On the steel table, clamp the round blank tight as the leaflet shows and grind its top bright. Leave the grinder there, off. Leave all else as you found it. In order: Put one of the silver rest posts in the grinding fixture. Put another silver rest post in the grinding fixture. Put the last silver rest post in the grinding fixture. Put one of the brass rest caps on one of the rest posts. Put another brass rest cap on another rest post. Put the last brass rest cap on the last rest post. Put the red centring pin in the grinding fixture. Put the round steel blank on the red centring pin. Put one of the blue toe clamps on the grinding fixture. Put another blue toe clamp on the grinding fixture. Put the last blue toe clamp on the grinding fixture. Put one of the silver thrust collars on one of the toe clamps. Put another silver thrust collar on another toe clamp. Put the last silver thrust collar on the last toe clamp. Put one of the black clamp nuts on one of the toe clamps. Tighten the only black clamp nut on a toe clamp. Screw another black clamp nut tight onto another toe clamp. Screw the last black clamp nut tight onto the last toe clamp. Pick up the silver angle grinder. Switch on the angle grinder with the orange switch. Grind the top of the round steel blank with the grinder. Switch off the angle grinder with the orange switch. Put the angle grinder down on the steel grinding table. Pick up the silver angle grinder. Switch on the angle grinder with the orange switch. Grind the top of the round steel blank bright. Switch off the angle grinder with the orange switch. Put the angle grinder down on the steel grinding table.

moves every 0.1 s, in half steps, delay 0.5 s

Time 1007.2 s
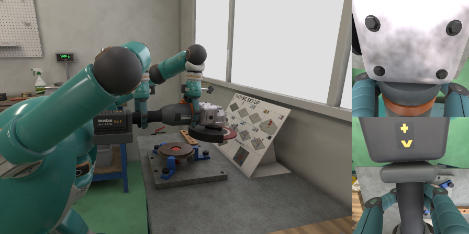C515 R468554436500600499469501595002t500486643i512505644m488505646e470505362 L510555449491600498531501405058t500538645i512461648m488466648e477517511

hold
hold
hold
hold
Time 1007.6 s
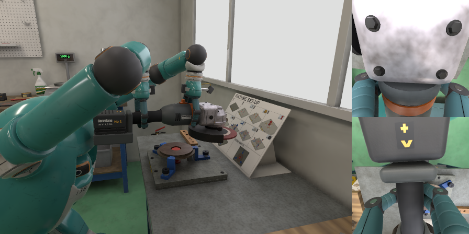C515 R468555435500600499469501595002t500486643i512505644m488505646e470505362 L511555449491600498531501405058t500538645i512461648m488466648e477517511

hold
hold
hold
hold
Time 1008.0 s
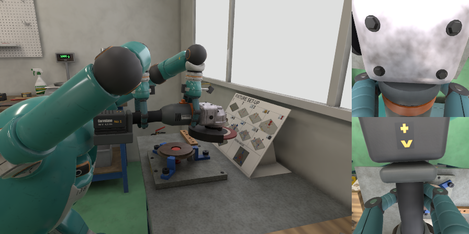C515 R468555435500600499469501595002t500486643i512505644m488505646e470505362 L511555449491600498531501405058t500538645i512461648m488466648e476517511

hold
hold
hold
hold
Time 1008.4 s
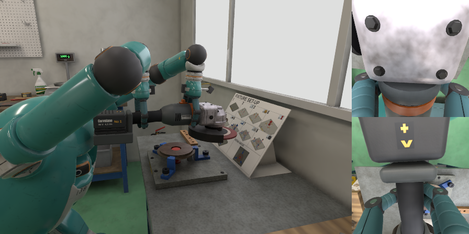C515 R468555435500600499469501595002t500486643i512505644m488505646e470505362 L511555449491600498531501405058t500538645i512461648m488466648e476517511

hold
hold
hold
hold
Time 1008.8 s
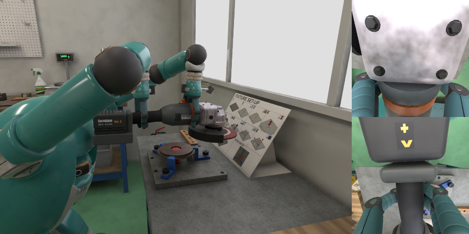C515 R468555435500600499469501595002t500486643i512505644m488505646e470505362 L511555449491600498531501405058t500538645i512461648m488466648e476517511

R495488489500496500500 L493486496499496501500
R494486476500490503500 L490486493500490503500
R494482456500480506500 L483486488500480506500
R496478443498472507500 L479486484498472507500
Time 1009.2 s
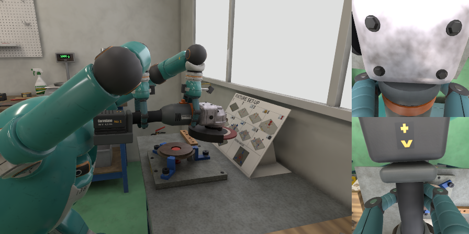C515 R468555435500600499469501595002t500486643i512505644m488505646e470505362 L511555449491600498531501405058t500538645i512461648m488466648e477517511

R500476436498468507500 L478486482497468508500
R505476435497466508500 L478484482497466508500
R510478438497464508500e494514453 L479486487497464508500
R513478441497464508500e486502456 L479486487497464508500
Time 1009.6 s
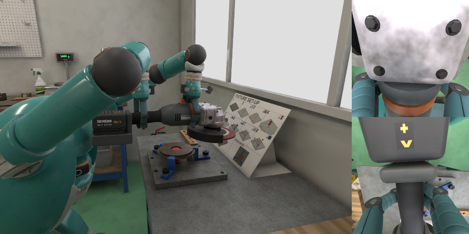C515 R467554431498600498462501592002t500486643i512505644m488505646e470506358 L509555447490599497538501408058t500538645i512461648m488466648e477516510

R517478445497466508500e485500461 L481488488497466508500
R521478450497466508500e491506470 L483488491495466510500
R525480454497466508500e492504477 L483488494495466510500
R528480460497466508500e489496483 L483488497497466508500
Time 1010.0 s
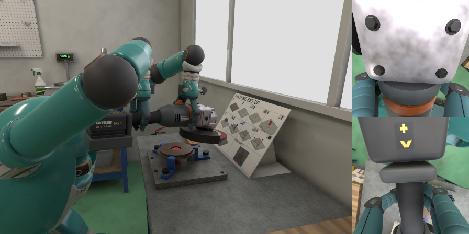C515 R469551418494600496442500581002t500486643i512505644m488505646e470509349 L505555444486599492558502419058t500538645i512461648m488466648e476516510

R529480464497466508500e489490488 L483488500497466508500
R532484470497466508500e490488495 L484490501497468508500
R532488475496470507500e493488501 L487494504497470508500
R529496481497474506500e494490503 L489502505497474506500
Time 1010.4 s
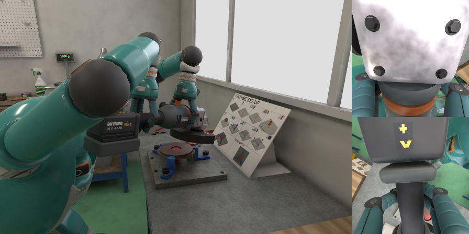C515 R474549407489599492422497563002t500486643i512505644m488505646e468510341 L501555441482597486578505437058t500538645i512461648m488466648e476515512

R519506488498482504500e497496500 L491512505497482503500
R510516493499492501500e496498496 L496518507497492503500
R503516497e494496494 L498514507
R500508497499500499500e492492494 L498508507
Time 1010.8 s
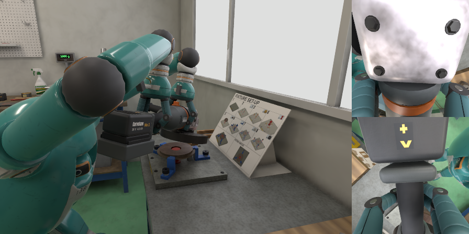C515 R481547400485598487409492540002t500486643i512505644m488505646e466509339 L498556439481596479591509460058t500538645i512461648m488467648e474515515

R497498497e493494496
Re496496496
hold
hold
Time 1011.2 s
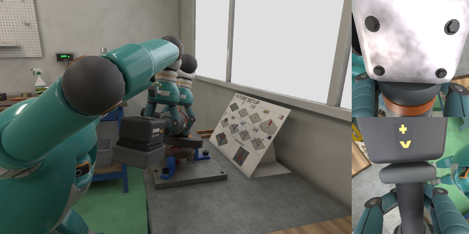C515 R485552398484597484405489529002t500486643i512505644m488505646e466509340 L497561439481595476595512471058t500538645i512461648m488467648e473516518

hold
hold
hold
hold
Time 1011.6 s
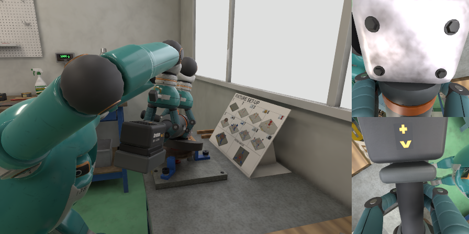C515 R485554398485597483405490528002t500486643i512505644m488505646e466509339 L497563439481595476595512471058t500538645i512461648m488467648e473517518

hold
hold
hold
R497490494 L500490503
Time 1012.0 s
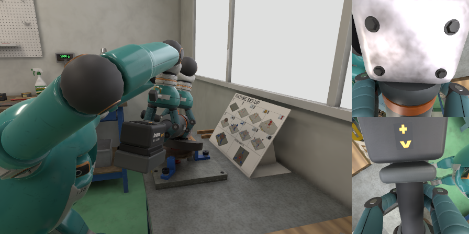C515 R485554398485597483405490528002t500486643i512505644m488505646e466509339 L497563439481595476595512471058t500538645i512461648m488467648e473517518

R498498483500504497500 L500498492499502499500
R498506472 L502506482497502497500
R499508476499502499500 L500510486
R499504490496502501500 L500508497496502501500
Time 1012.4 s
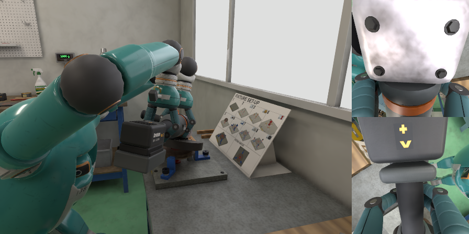C515 R485554398485597483405490528002t500486643i512505644m488505646e466509339 L497563439481595476595512471058t500538645i512461648m488467648e473517518

R499498501493502504500 L498510507491502505500
R497490503490502507500 L498514507487502507500
R503486492 L502512496
R505486479 L507510485494504503500t500475494i500517496m500535491
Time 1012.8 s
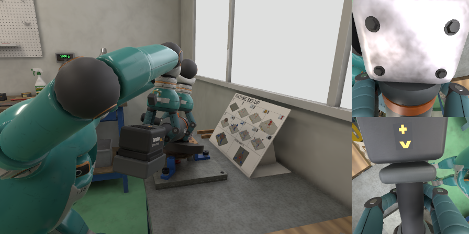C515 R485556394485598484405491529002t500486643i512505644m488505646e465510336 L497565436482595476595511471058t500538645i512461648m488467648e475518517

R504484472 L510510479
R503484475 L508508482
R502482479e489494486 L506508486i500511498m500534490
R499484479e489494486 L503508489
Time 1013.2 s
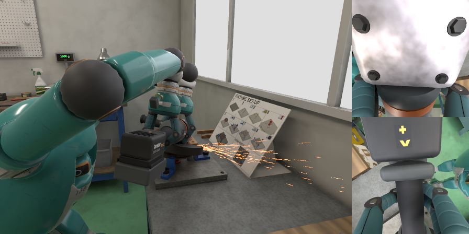C515 R485558394482596478405489529002t500486643i512506645m488505646e466511338 L497567435480594472595512471056t500536645i512460648m488466647e475520517

R498484480e489496486 L502508487
R498484480e490498487 L502508487
R498482480e489496488 L502506487
R496482482e488496487 L500506489
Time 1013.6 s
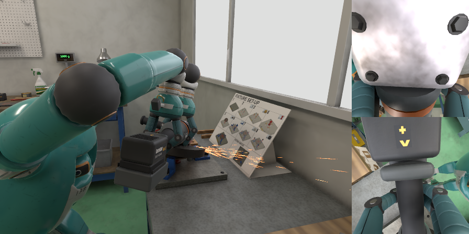C515 R486558389482596479405489529002t500486643i512505645m488505646e466512335 L498567430479594472595513471052t500535644i512464646m488468648e477520513

R493484481497504500500e489496488 L499508490
R493484484e489494488 L497508491
R496484490e493496493
Re494496497
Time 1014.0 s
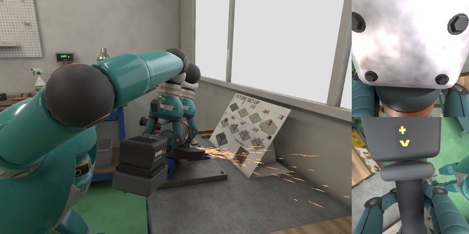C515 R486558385482596479405489529002t500486643i512505645m488505646e463512331 L498567426479594472595512471052t500535644i512463646m488468648e478520509

R499484499
hold
hold
hold
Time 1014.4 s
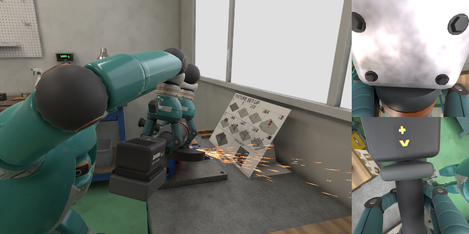C515 R485558382482596478405489529002t500486643i512505645m488505646e462512329 L497567423480594472595512471052t500535644i512463646m488468648e479519507

hold
hold
hold
hold
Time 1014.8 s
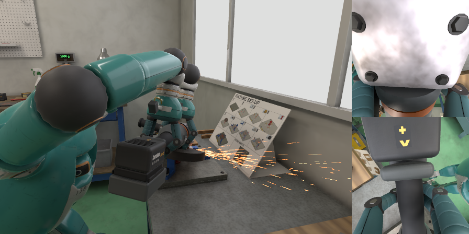C515 R486558382482596478405489529002t500486643i512506645m488505646e462512329 L497567423480594472595512471052t500535644i512463646m488468648e479519507

hold
hold
hold
R496480487 L500504494
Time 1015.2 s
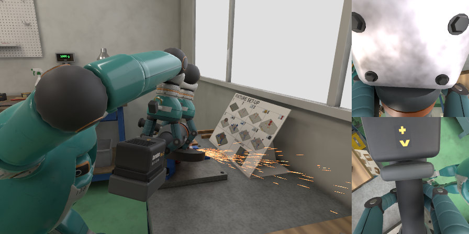C515 R485558382482596478405489529002t500486643i512506645m488505646e462512329 L497567423480594472595512471052t500535644i512463646m488468648e479519507

R495478477 L498502486
R494480476500502500500 L496502484i500511499m500535489
R493482481 L495504491
R490484487 L493502496
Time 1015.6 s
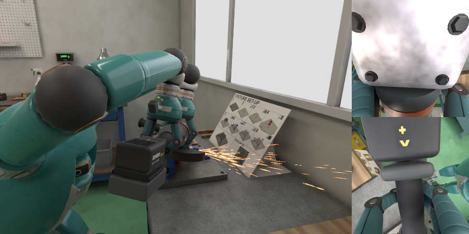C515 R485558382482596478405489529002t500486643i512506645m488505646e462512329 L497567423480594472595512471052t500535644i512463646m488468648e479519507

R489484486 L493504496
R489486486 L492502494e501504501
R489486486 L492504494e501504501
R488484487 L493504496e501506504
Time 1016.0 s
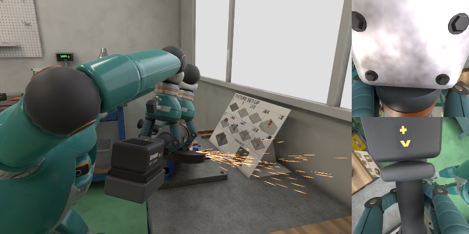C515 R485557378482596478405489529002t500486643i512505645m488505646e460513326 L496567418479594472595512471052t500535644i512463646m488468648e480519504

R488484487 L492502497e501506504
R488484487 L492502497e501506504
R488484487 L490504495e501504504
R486484488 L490504498e500502506
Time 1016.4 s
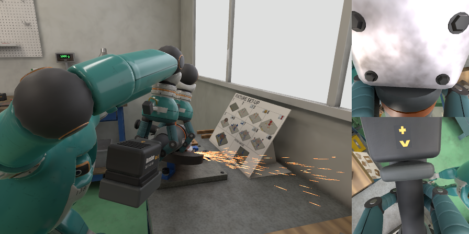C515 R483557376482596478405489529002t500486643i512506645m488505646e459513324 L495567416479594472595512471052t500535644i512464646m488469648e480519502

R485486490 L489504500e500502506
R485486490 L487504501e501506507
R485484490 L486500500e501504504
R485484490 L486502500e501506507
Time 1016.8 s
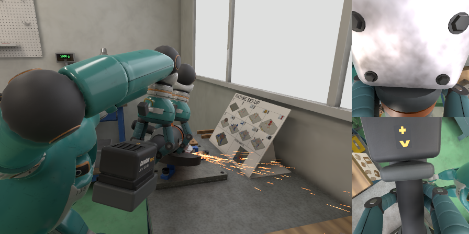C515 R481557373482596478405489529002t500486643i512506645m488505646e456513321 L492567414479594472595512471052t500535644i512464646m488469648e480518500

R483486491 L486504500e500504508
R482486492 L487504501e500502508
R480484494 L486502502e500504511
R480484494 L483502502e500504511
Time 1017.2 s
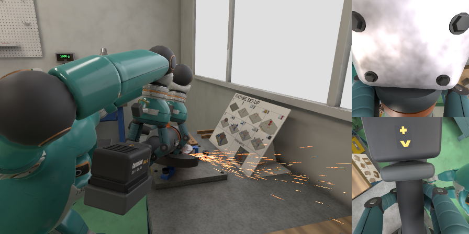C515 R478557371482596478405489529002t500486643i512506645m488505646e455513319 L490567412479594472595512470051t500535644i512464646m488469648e480518500

R478486494 L483504502e500504511
R476484495 L482504504e500504511
R476484498 L480502508e500504514
R481486507 L485504517e498504521
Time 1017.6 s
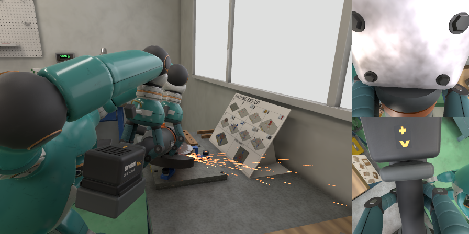C515 R475557370482596478405489529002t500486643i512505645m488505646e453513317 L486567411479594472595512471051t500535644i512464646m488469648e480517499

R488486514 L494504522e497504525
R504486518 L508504528e498510530
R517484517 L519502526e502516526
R524486511 L529504519e504516518
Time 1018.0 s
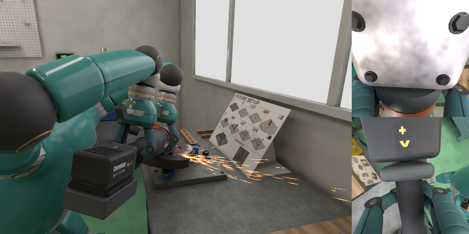C515 R470557369482596478405489529002t500486643i512505645m488505646e450513315 L481567410479594472595512471051t500535644i512464646m488469648e479515499

R524488505 L529504514e504514510
R523486503 L528504512e504514510
R518484505 L524504513e504514510
R518484508 L524504516e502512514
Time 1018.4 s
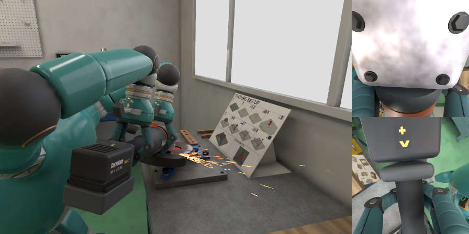C515 R469557372482596478405489529002t500486643i512505645m488505646e451512317 L481567413479594472595512471051t500535644i512464646m488469648e478515502

R517486509 L521504519e502512514
R515486510 L521504519e501512516
R512486510 L518504519e501514518
R511484512 L516502520e501512518
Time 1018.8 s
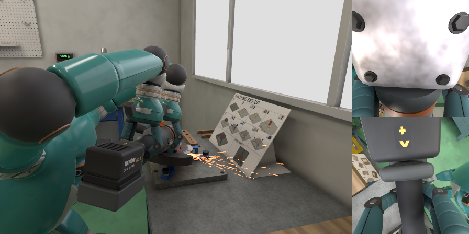C515 R475557374482596478405489529002t500486643i512505645m488505646e454512320 L486567415479594472595512471051t500535644i512464646m488469648e479517503

R510484513 L515502522e499510520
R510486513 L514504523i500510500m500534488e498510521
R508486514 L512504524e498510521
R507484516 L512504524e498510521
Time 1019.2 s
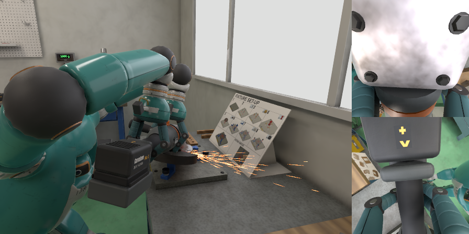C515 R478557376482596478405489529002t500486643i512505645m488505646e457512322 L490567417479594472595513471051t500535644i512464646m488469648e479518504

R505484517 L512502524e497510525
R505486517 L509504524e498512524
R504486518 L508504526e497510525
R501486518 L505504528e495510527
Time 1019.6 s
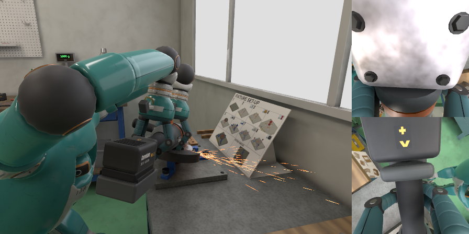C515 R481557380482596478405489529002t500486643i512505645m488505646e459512325 L492567420479594472595512471052t500535644i512463647m488469648e479518506

R498484521 L503502530e494510528
R497484523 L502502531e492508530
R495484521 L501502530e492508530
R497484514 L501504521e495510524
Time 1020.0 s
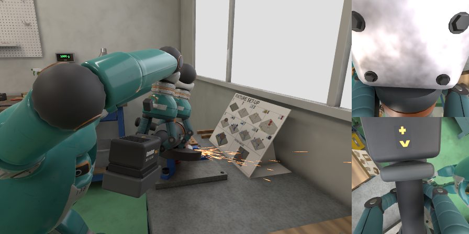C515 R483557383482596478405489529002t500486643i512505645m488505646e462511329 L494567424479594472595512471051t500535644i512464647m488469648e478519509

L501504513e498510516
Le500510511
R497486497
hold
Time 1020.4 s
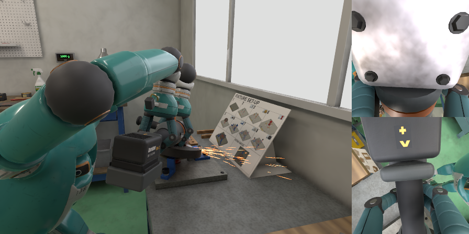C515 R483557388482596478405489529002t500486643i512505645m488505646e464511333 L494567429479594472595512471051t500535644i512464647m488469648e477519513

hold
hold
hold
hold
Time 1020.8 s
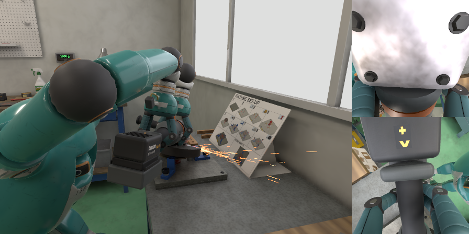C515 R482557390482596478405488529002t500486643i512505645m488505646e464510334 L494567430479594472595512471051t500535644i512464647m488469648e476519515

hold
hold
hold
R492482494 L496500501
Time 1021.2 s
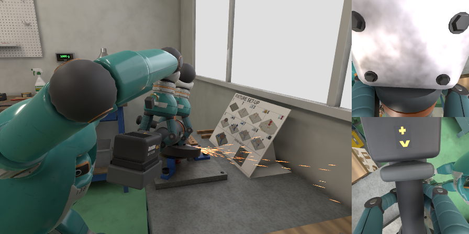C515 R482557390482596478405488529002t500486643i512505645m488505646e464510334 L494567430479594472595512471051t500535644i512464647m488469648e476519515

R486480488 L490500495e500502503
R482482478 L486500488e501502499
R481484474 L486500483e503502494
R488484476 L493502484e504504493
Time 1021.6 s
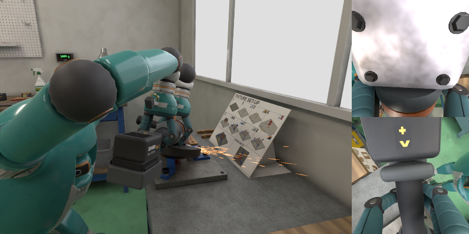C515 R482557390482596478405488529002t500486643i512505645m488505646e464510334 L494567430479594472595512471051t500535644i512464647m488469648e476519515

R495484483 L499502490e504506496
R499486487 L502502496e503506500
R497486489 L503502497e503504497
R496484487 L502502496e503504497
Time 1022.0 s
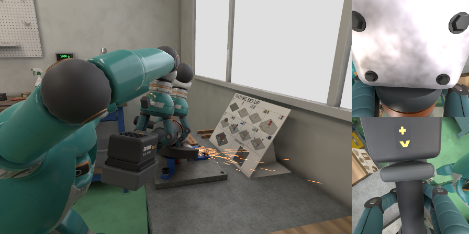C515 R480557387482596478405489529002t500486643i512505645m488505646e463510332 L491567428479594471595512471051t500535644i512464647m488469648e476519514

R496484487 L500502494e503506500
R495486489 L500502497e503506500
R493486490 L500502497e501504501
R493484490 L499502499e501504501
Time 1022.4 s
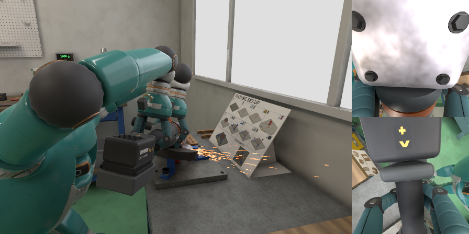C515 R479557383482596478405489529002t500486643i512505645m488505646e461511328 L490567424479594472595513471051t500535644i512464647m488469647e477518510

R493484490 L499500499e503508503
R493486490 L497502500e503508503
R493486490 L497502500e501506504
R492484491 L497502500e501506504
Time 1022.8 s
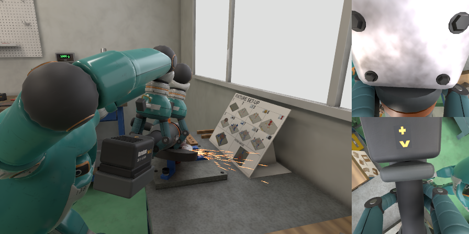C515 R478557381482596478405489529002t500486643i512505645m488505646e459511326 L490567422479594472595512471051t500535644i512464647m488469647e478518509

R492484491 L497500500e501506504
R492484491 L494500500e500504506
R490486493 L494502500e500504506
R487486493 L493502501e500502506
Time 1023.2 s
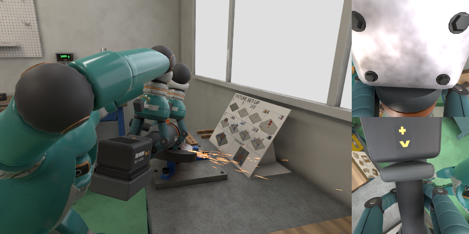C515 R478557380482596478405489529002t500486643i512505645m488505646e459511325 L489567420479594472595512471051t500535644i512464647m488469647e478518508

R489486494 L494502503e501506507
R489484494 L494502503e501506507
R489486494 L491502503e500504508
R486486494 L490502504e500504508
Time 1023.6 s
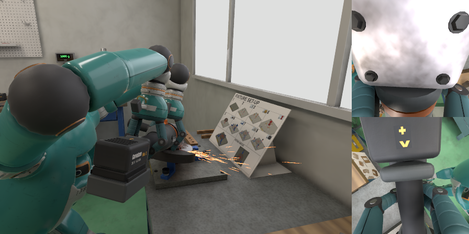C515 R476557378482596478405489529002t500486643i512505645m488505646e458512324 L488567419479594471595512471051t500535644i512464647m488469647e478517507

R485484495501502499500 L491498505i500509500m500534487e498502507
R490472495506502494500 L497478506502502496500e494488497
R490464493510502490500 L497458506507502493500e490476490
R463470493 L472460508506502494500i500512497m500531491e486472500
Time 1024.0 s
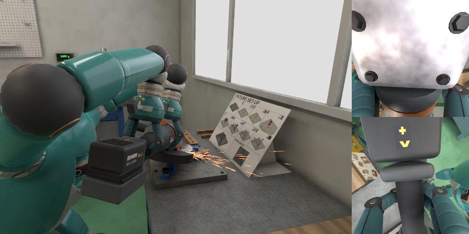C515 R474557377482596478405489529002t500486643i512505645m488505646e456511322 L486567418479593471595512471051t500535644i512464647m488469647e478517506

R435482498504502499500 L440478510e483476514
R422488502 L426490512e484482521
R428488502 L432490512e485484517
R455488499 L459490512e490490512
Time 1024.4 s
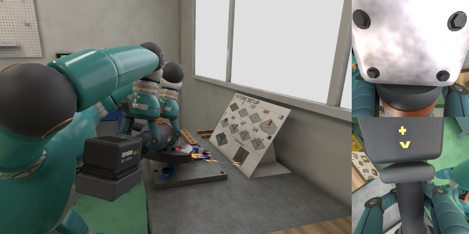C515 R472554377485597482405491529002t500486643i512505644m488505646e453511319 L484564417481595475595511471052t500536644i512464648m488470647e477514504

R483490497500502500500 Le496496507
hold
L503492509
hold
